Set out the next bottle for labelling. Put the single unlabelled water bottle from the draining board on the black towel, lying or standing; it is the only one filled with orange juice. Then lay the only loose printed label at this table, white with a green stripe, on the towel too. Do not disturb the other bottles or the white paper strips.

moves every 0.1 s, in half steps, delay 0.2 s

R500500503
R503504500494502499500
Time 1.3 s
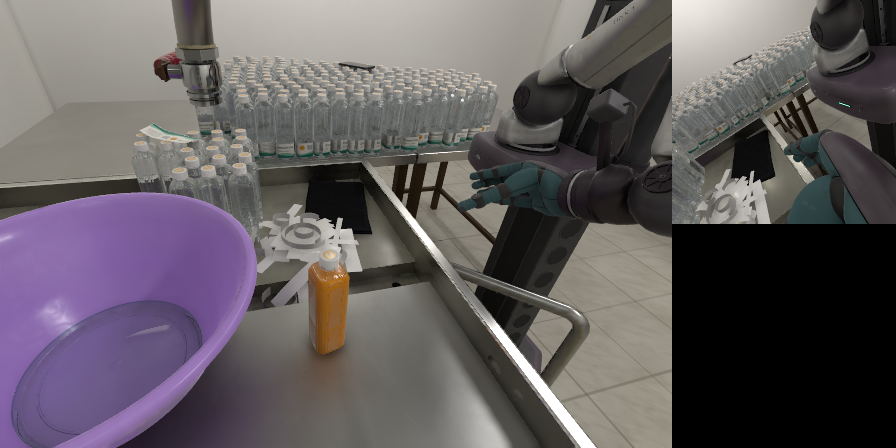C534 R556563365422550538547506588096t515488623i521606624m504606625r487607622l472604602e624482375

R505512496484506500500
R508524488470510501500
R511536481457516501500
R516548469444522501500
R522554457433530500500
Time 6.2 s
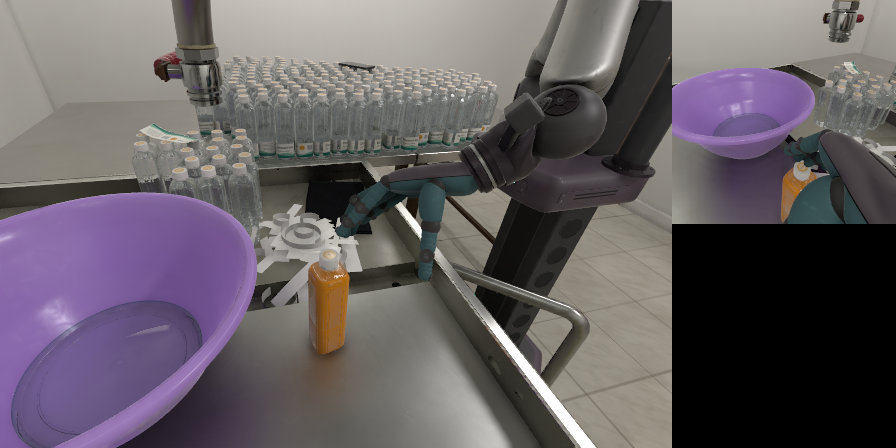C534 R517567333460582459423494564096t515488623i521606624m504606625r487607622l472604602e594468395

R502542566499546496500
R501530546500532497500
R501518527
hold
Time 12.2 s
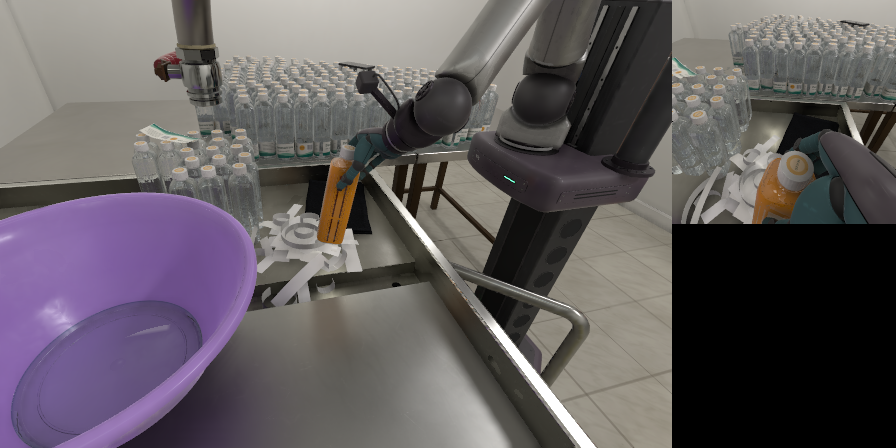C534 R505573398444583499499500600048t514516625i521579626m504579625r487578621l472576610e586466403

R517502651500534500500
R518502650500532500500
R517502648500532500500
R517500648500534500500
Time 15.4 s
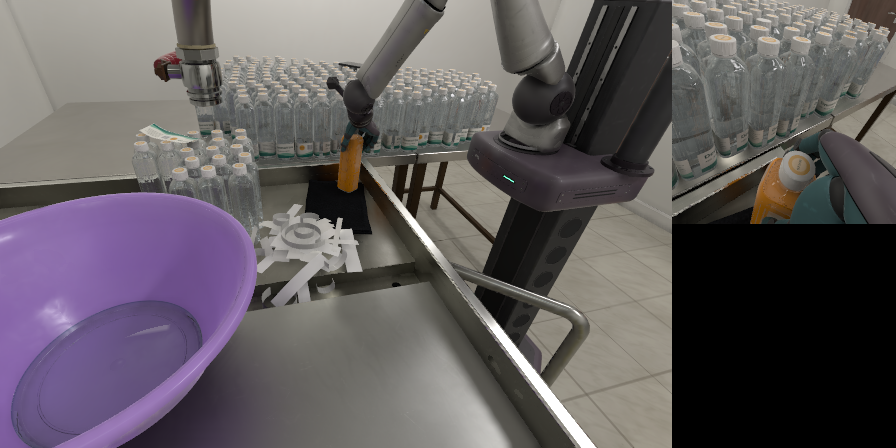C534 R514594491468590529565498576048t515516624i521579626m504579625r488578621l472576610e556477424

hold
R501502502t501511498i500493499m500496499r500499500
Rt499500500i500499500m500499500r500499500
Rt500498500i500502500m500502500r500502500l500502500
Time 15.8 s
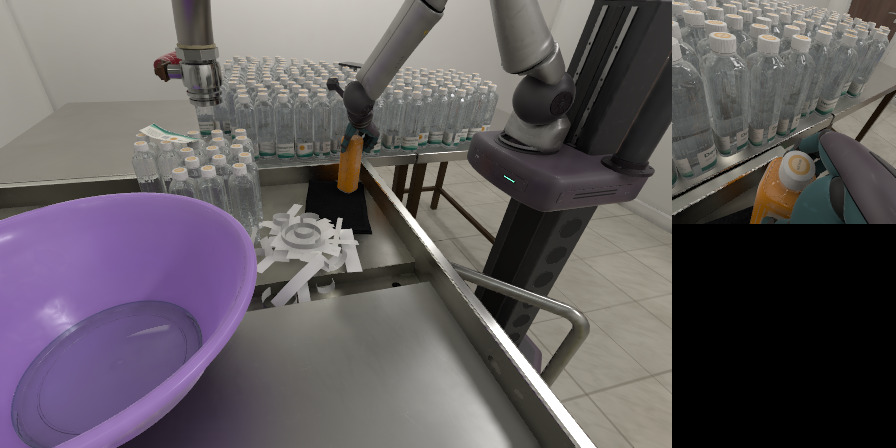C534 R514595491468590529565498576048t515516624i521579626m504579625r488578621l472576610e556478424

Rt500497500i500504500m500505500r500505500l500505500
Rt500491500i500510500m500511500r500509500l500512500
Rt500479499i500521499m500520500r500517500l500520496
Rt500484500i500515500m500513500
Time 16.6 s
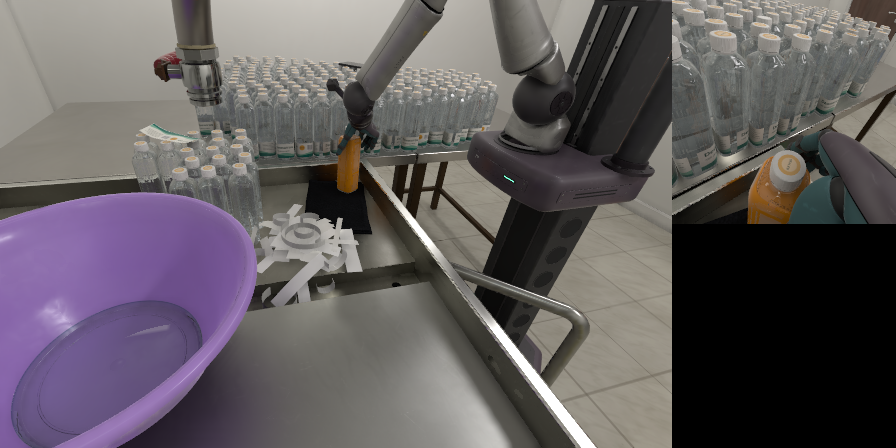C534 R514595491468590529565499576089t515494624i521599626m504598626r488597622l472598606e556478424

hold
hold
hold
R504490499
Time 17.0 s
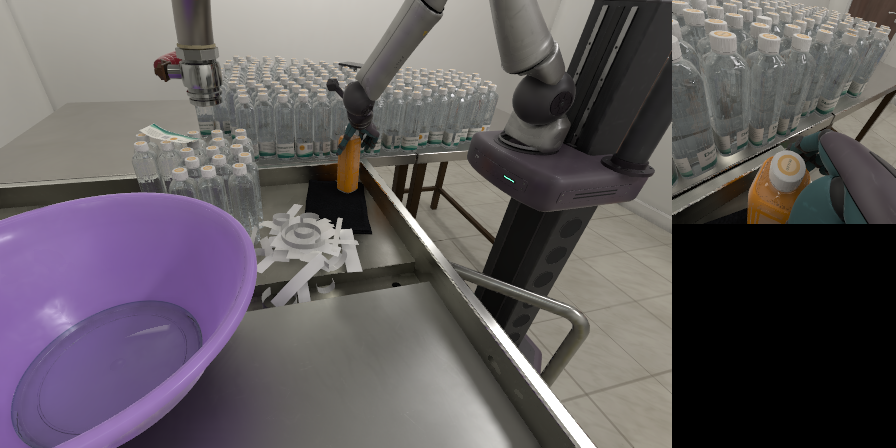C534 R514595491468590529565499576088t515495625i521598626m504598626r488599622l472598606e556478424

R505472496
R509448492
R511426491
R515408490
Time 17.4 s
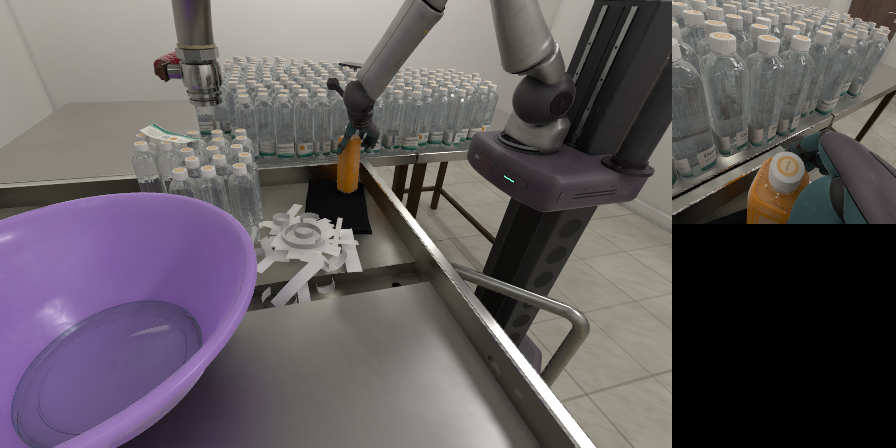C534 R514594491468590529565498576088t515495625i521598626m504598626r488599622l472598606e557477424

R518392488
R518388488
R517394486e589452508
R515410490
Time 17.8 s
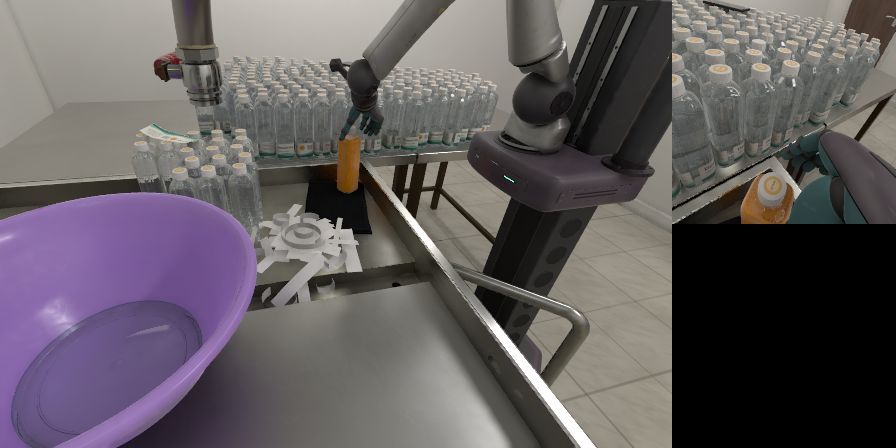C534 R516581489468590529564499576088t515495625i521598626m504598626r488599622l472598606e567469426

R511430491
R509450495
R506470498
hold
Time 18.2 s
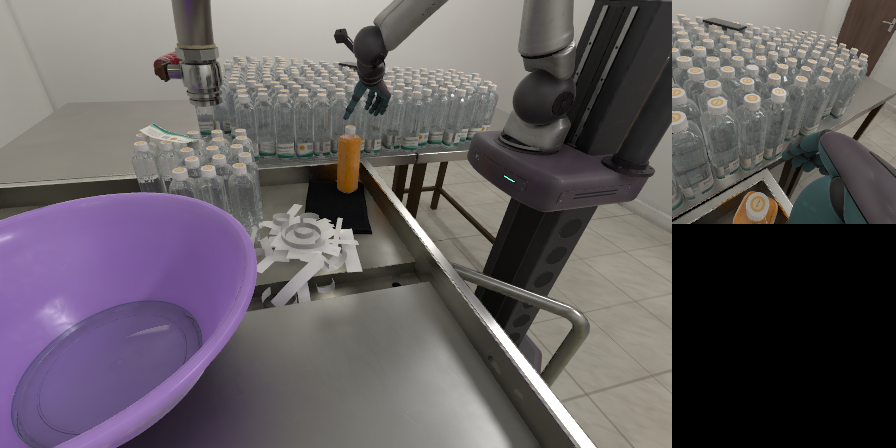C534 R518566487468590529564499576088t515495625i521598626m504598626r488599622l472598606e580462428

hold
hold
hold
Ri499500500m500499500
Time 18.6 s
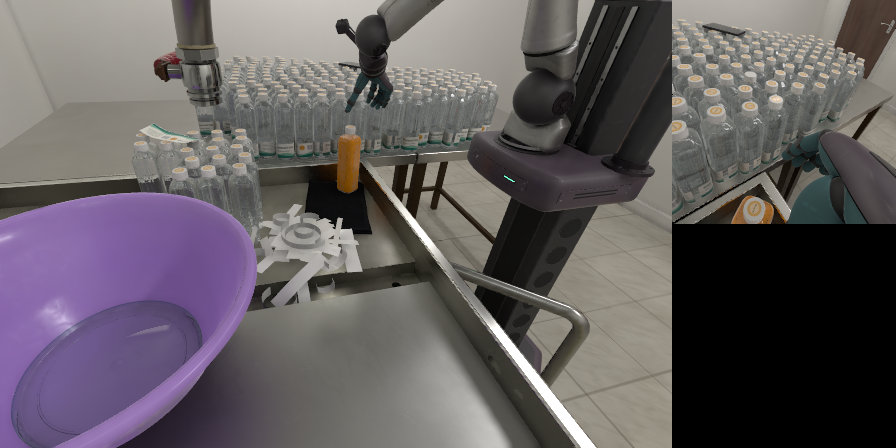C534 R519563487468590529565499576088t515495625i521598626m504598626r488599622l472598606e583461428

Rt500499500i498502500m500486498r500492500l500499501
Rt500496499i496505499m501459483r500465492l502480505
Rt500494499i495506498m502453464r502446470l506452494
Rt500494498i496505498m502465454r503455454l507444467
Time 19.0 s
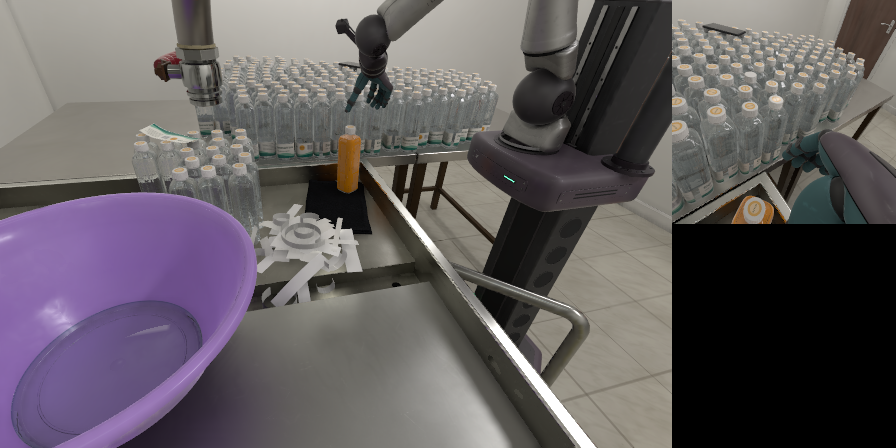C534 R519563487468590529565499576087t515495625i520599626m504594625r488597622l472598606e583461428

Rt501496499r502479459l504465452
Rr501495478
Rm500499496l500501487
Rr500500498l501500497
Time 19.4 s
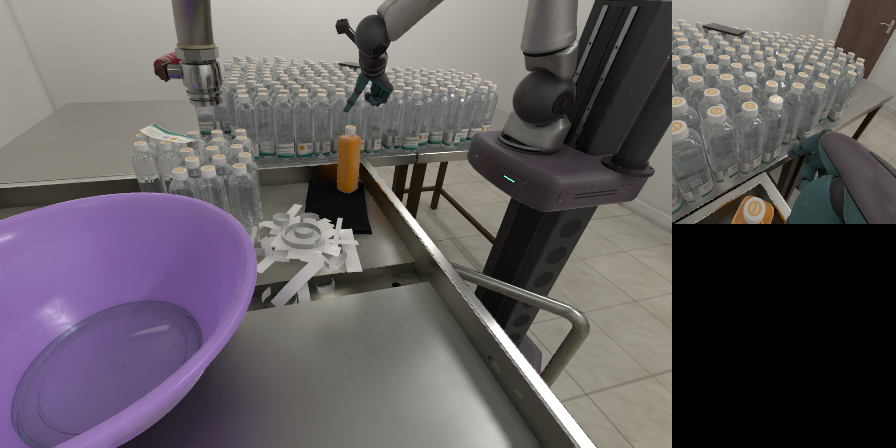C534 R519563487468590529565499576072t515488623i515606624m506544579r490540577l479537576e583461428

Rm500500499r500500498l501500498
Rr500500498
Rr500500498
Rr500500498l500501499
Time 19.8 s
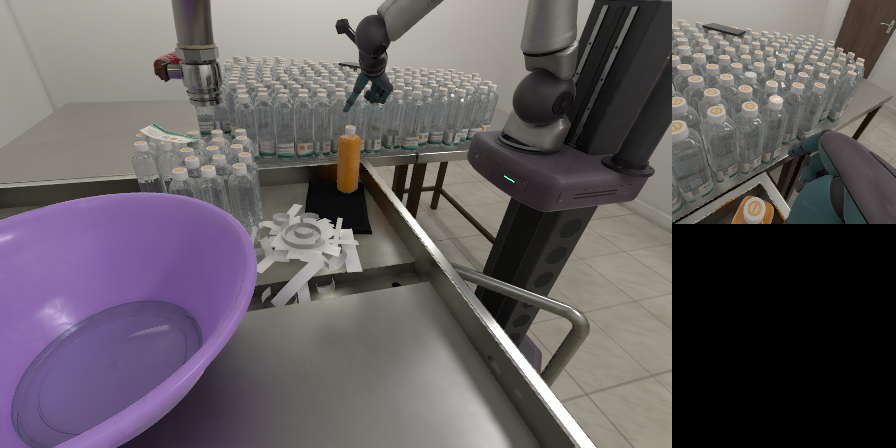C534 R519563487468590529565499576072t515487623i515606624m506543575r490539570l479538562e583461428

hold
Rr500501499
Rr500501499
R499500498502498499500t500507502i500488502
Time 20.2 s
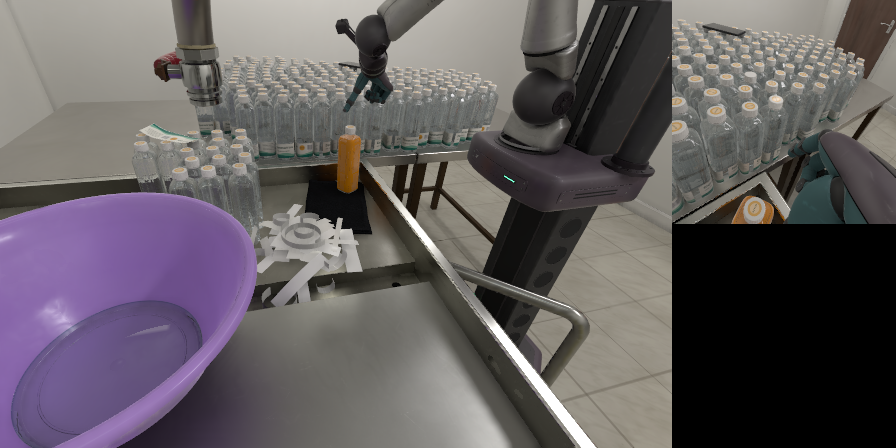C534 R519563487468590529565499576072t515487623i515606624m506543574r490539567l479539560e583461428

R488498492504490499500t500512502i500482502
R473498483509480498500i500484501
R457496473513468497500t500511500i500489500
R444496463519456495500t500509499i500489500
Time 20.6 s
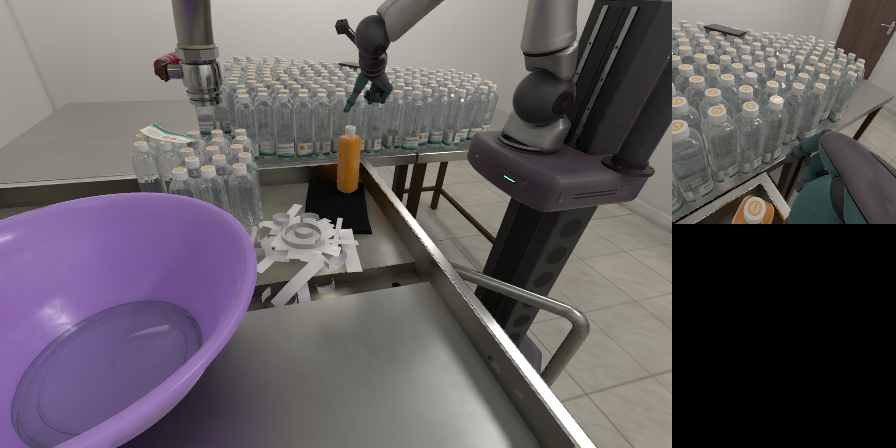C534 R518563486468590529564498577060t516494625i515594626m506543574r490540566l479539560e583461428

R431496453523446494500t500509499i500489500
R422496448528440493500t499510500i500495500
R415496443528436493500t499512500i500496500
R412494442531432493500t500506500i500493499m500500499r500500499l500500499
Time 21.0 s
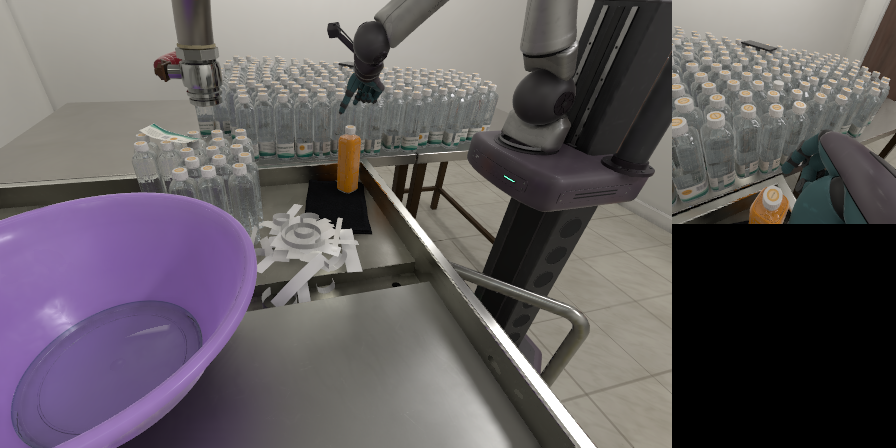C534 R510562481464588530547489588039t516507624i515579626m506543574r490540566l479539560e582462425

R412494442531432493500i500498500m500501500
R411494444531432493500t500501500i500498500
R411494444528432493500t501510499i501492499m500500499r500500499l500500499e481518467
R411494444528432493500t500501500i500501500m500499500r500500501l500500501e480518469
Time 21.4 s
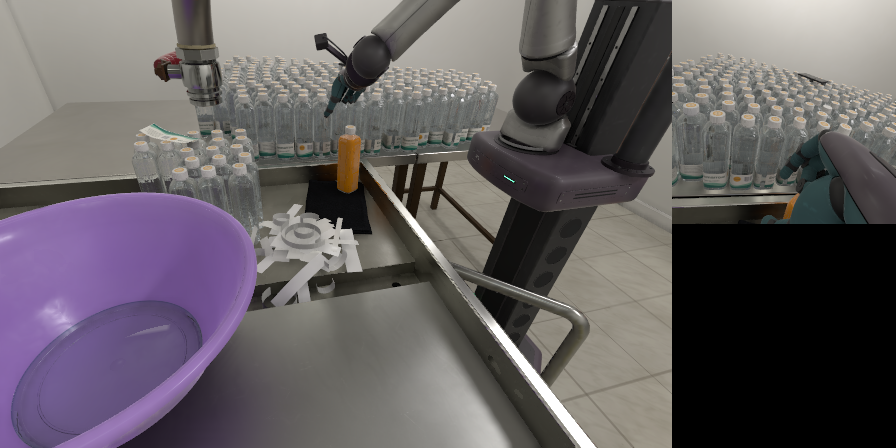C534 R496561473457585530513473595027t515516624i515573625m506543574r490540566l479539559e579464421

R409494442528432493500t499500500r500500501l500500501
R411494444531432493500t499497500m500500501
R409494445531432493500t500499500
R408496446529432492500
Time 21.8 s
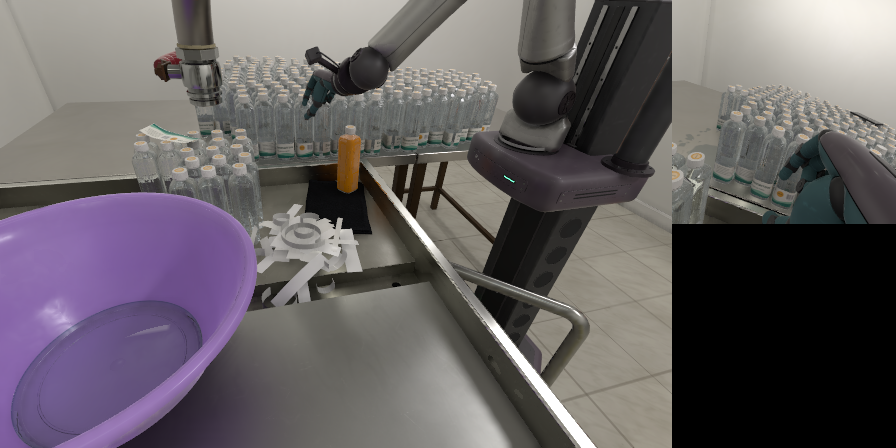C534 R482560463450583526478459588024t515519624i515573625m506543574r490540566l479539560e576466416

R403498450528432493500
R394502457528432493500
R383510466528432493500
R373516477528434493500
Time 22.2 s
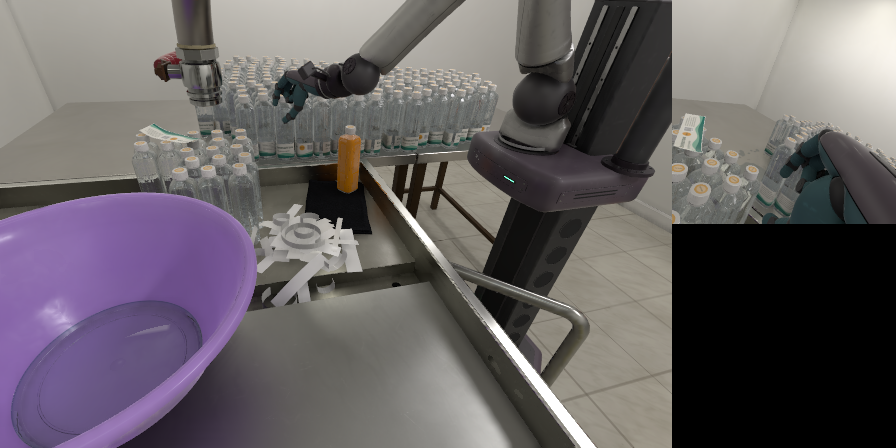C534 R467560454446581520447448567026t515518624i515575625m506543574r490540566l478539560e571469414

R370522489526440494500
R376524500522448495500
R391524508517458496500
R409520512513468497500
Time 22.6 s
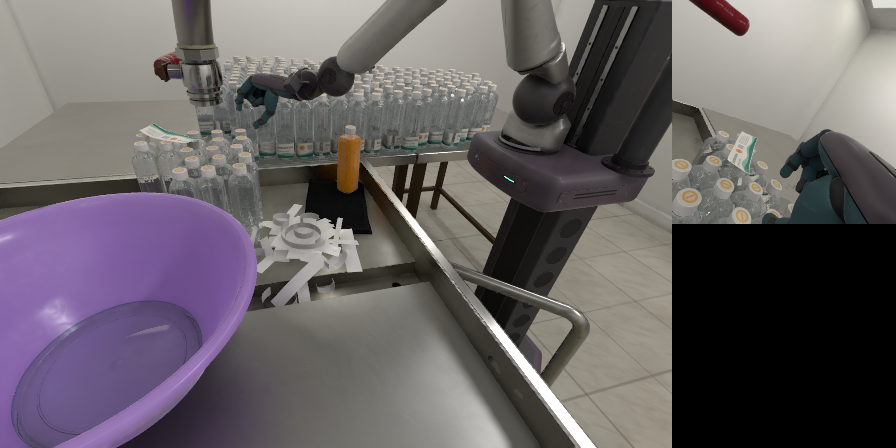C534 R447562449444581513426443535026t515518624i515575625m506543574r490540566l479539560e560475421

R430516513509476498500
R449510510506484501500
R469504510
hold
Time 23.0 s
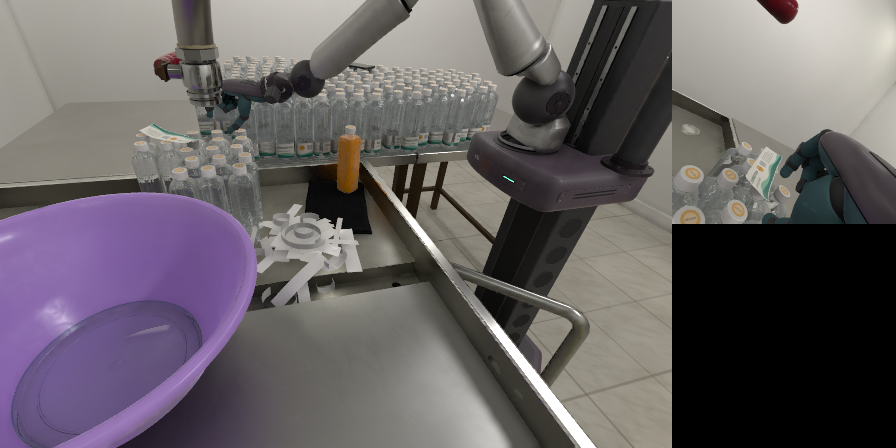C534 R432566449444582509419443514026t515518624i515575625m506543574r490540566l479539560e550482432

hold
hold
R500500500t500501500i500499500
R494508499t500505500i500495500
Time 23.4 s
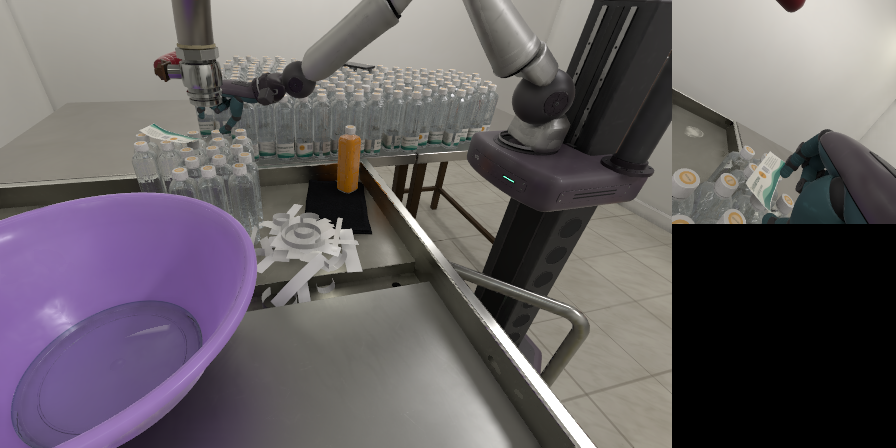C534 R428567450443582508419443511026t515518624i515575625m506543574r490540566l478539560e548485435

R487516500
R478526502t500504500i500495500
R473530501t500504500i500495500
R470532501
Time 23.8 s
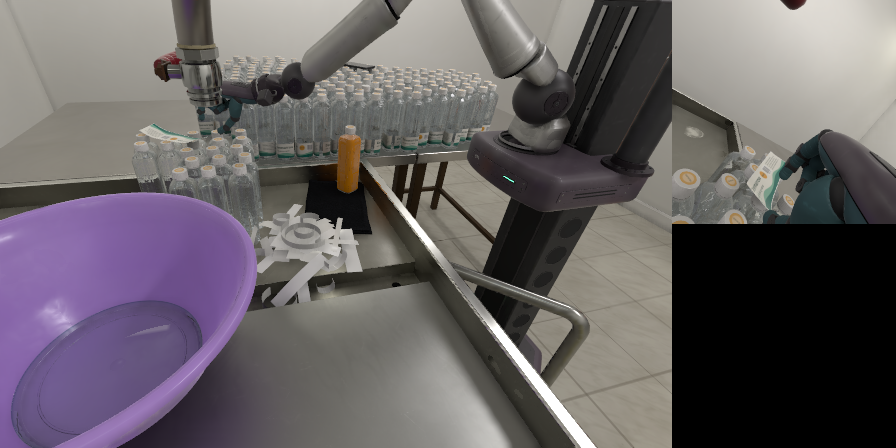C534 R427568450443582508419442511020t515522624i515571625m506543574r490540566l478539560e547486435

R470532501t500501500i499500500
R471528503500502500500t500505499i500494499m500500499r500500499l500500499
R474524503t500502500i500499500m500501500
R476518502t500506499i501493498m500500499
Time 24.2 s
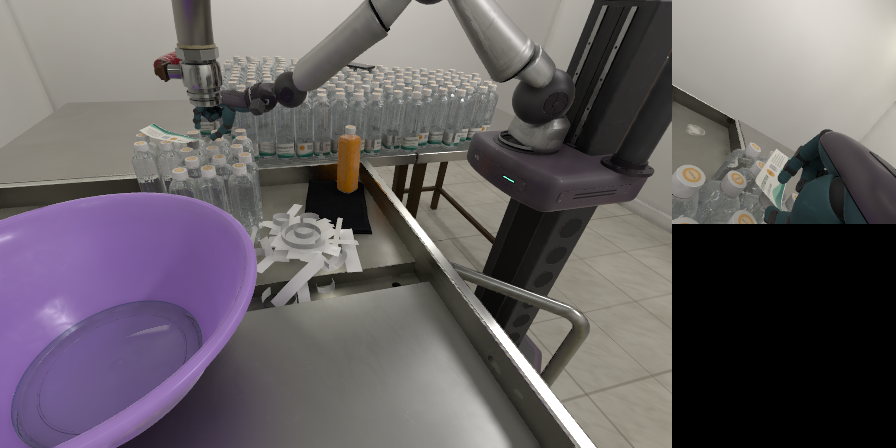C534 R422573450443582507419443511015t515525624i515567625m506543574r490540566l478539560e542491435

R477512503t500499500i500502500m500500501l501500500
R481508502r500500501
R485504504
R491502502t500499501
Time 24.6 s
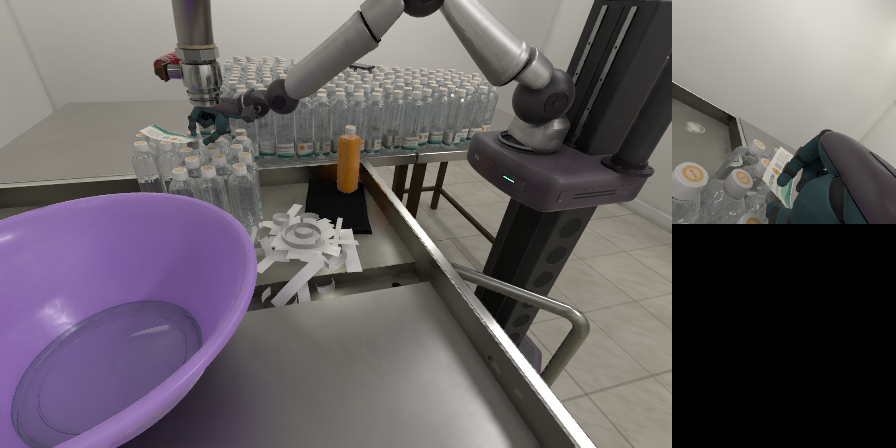C534 R418577451443582508419443511008t515530624i516563624m506543574r490540566l479539559e539496435

hold
hold
hold
Rt500506500i500497501
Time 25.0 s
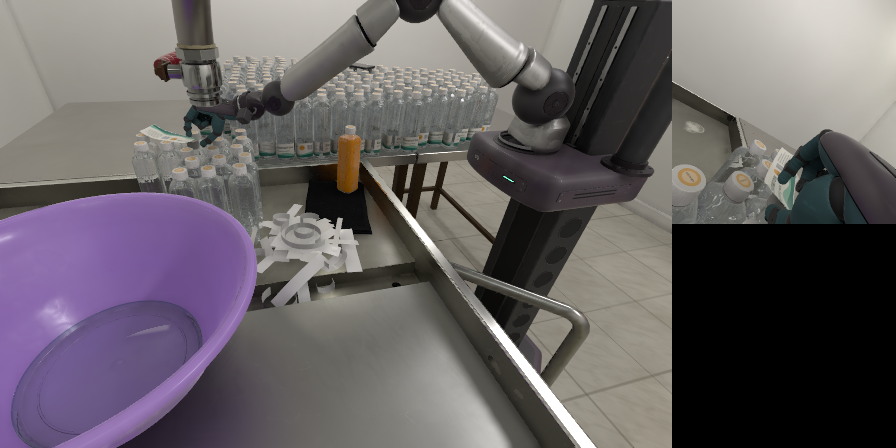C534 R416577451443582508419443511013t515527624i516566625m506543575r490540566l479539559e538498435

hold
Rt500506500i500495500
Rt500505500i501493500
Rt500505500i501493500
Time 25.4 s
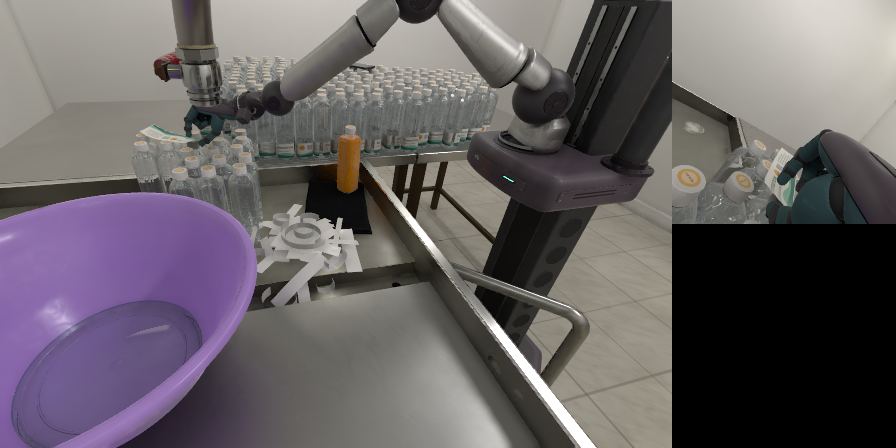C534 R415577451443582508419443511008t515531625i516564626m506543575r490540566l479539559e538498435

Rt500505500i501494500
Rt499505500i500493500
Rt499505500i500493499
Rt500506500i501494499
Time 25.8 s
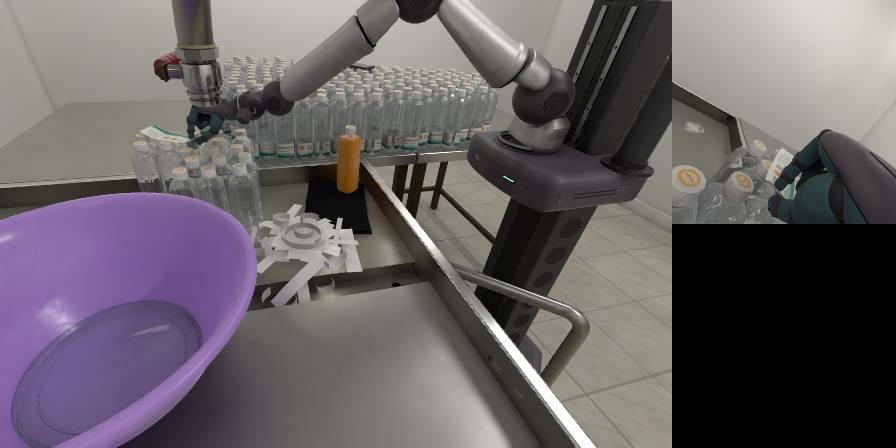C534 R415577451443582508419443511000t515537625i517556626m506543575r490540566l479539559e538498435

Rt500507499i501493498
Rt500508499
Rt500507498i501492498m500500499r500500499
Rt501509497i502490497m500500497r500500497l500500498
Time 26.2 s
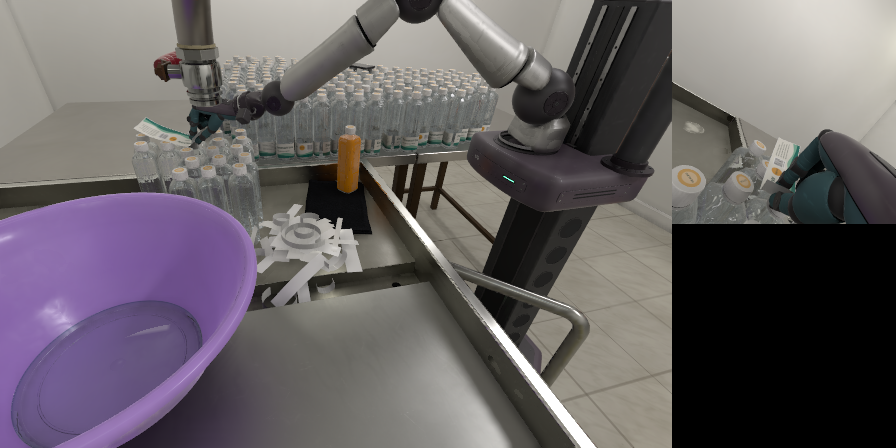C534 R416577451443582508419443511000t515540626i516554626m506543575r490540566l479539559e538498435

Rt501510497i502488496
Rm500500497r500500497l500500497
Rm500500497r500500497
Rm500500497r500500497l500501498
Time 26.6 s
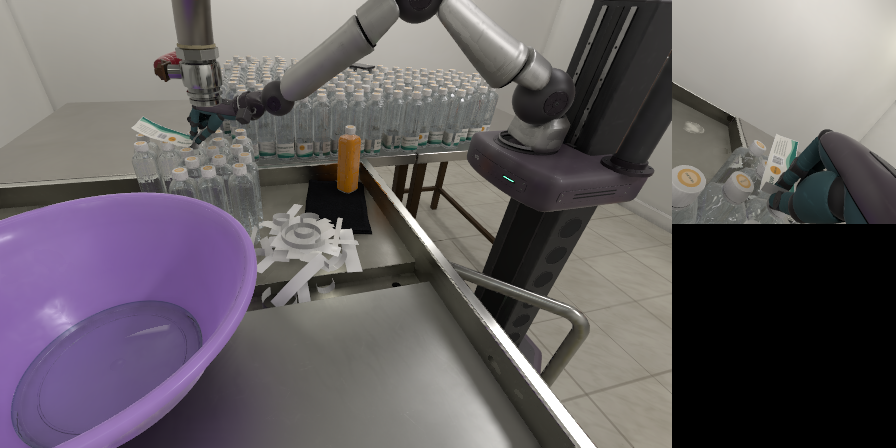C534 R415577451443582508419443511000t515539626i517553626m506544572r490540564l479539558e538498435

Rm500500497r500501498l500501498
Rm500500497r500501498
Rl500501499
R503490500r499501499
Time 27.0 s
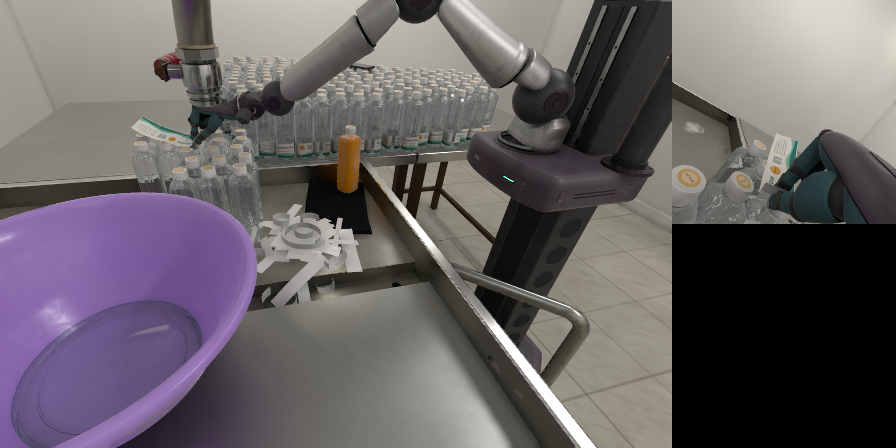C534 R415577451443582508419443511000t515539626i516552626m506544569r490540561l479540555e538498435

R506476501500500503500
R506454501501500504500
R508432501501500507500
R510410500502500512500
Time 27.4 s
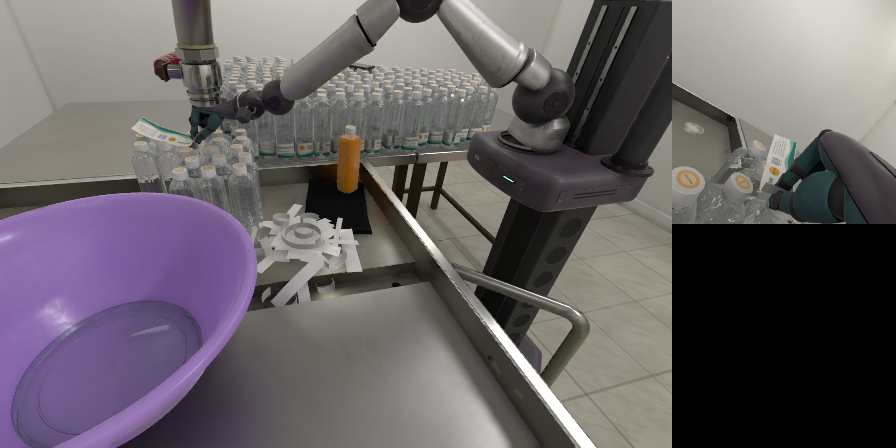C534 R416576451443582508419442511000t515539626i516552626m506544567r490541559l478541554e538498435

R514390499503500513500
R519374498501500514500
R528366500501502514500
R549374504501506514500
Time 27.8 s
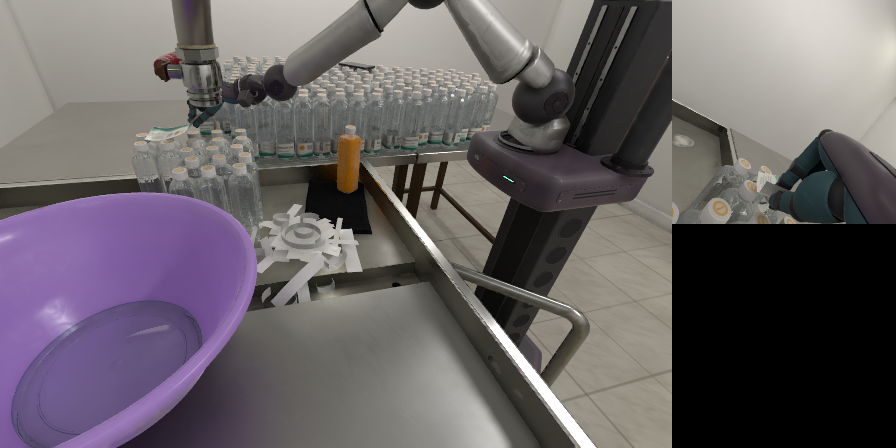C534 R416564451439579509422438511000t515539626i516552626m506544567r490541559l478541554e542491435

R580394507503510513500
R608424510502516509500
R629456514501520504500
R639480516501522502500
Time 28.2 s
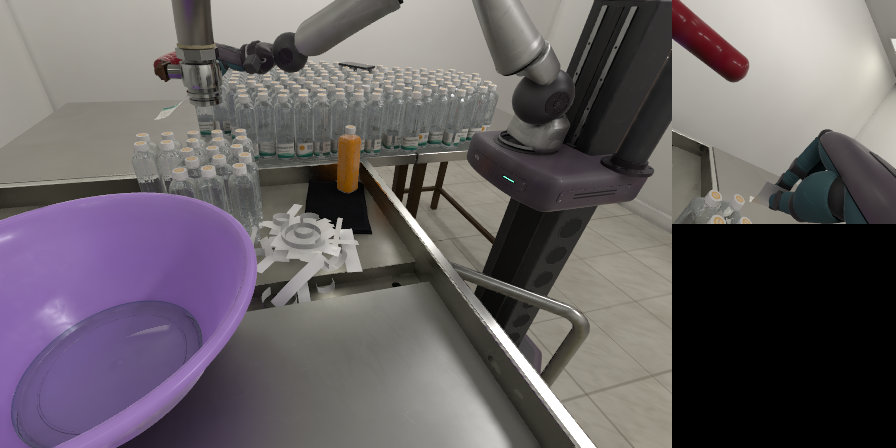C534 R422545451433574511427432512000t515539626i516552626m506544567r490541559l478541554e552480432

R644496520500524500500
R646502521500524500500
R647504520500524500500
R647506520500526500500
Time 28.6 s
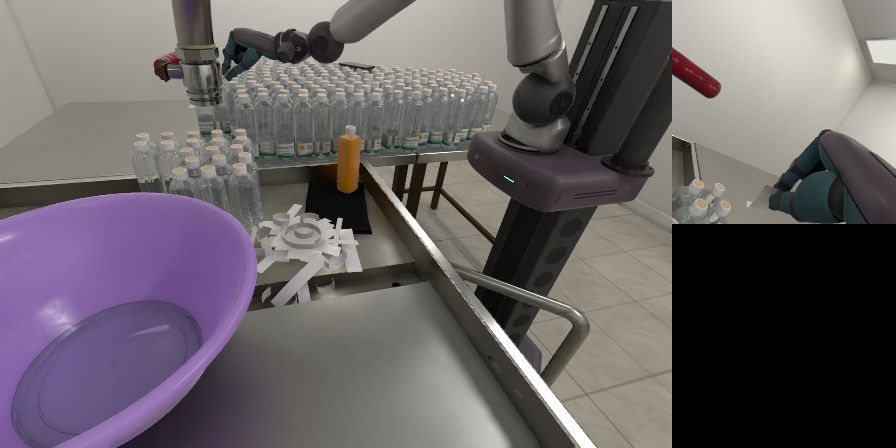C534 R443539453433572518431430519000t515539626i516552626m506544567r490541559l478541554e567469426

R646510518500526497500
R644518520500526497500
R642530519499526496500
R636548519499526496500
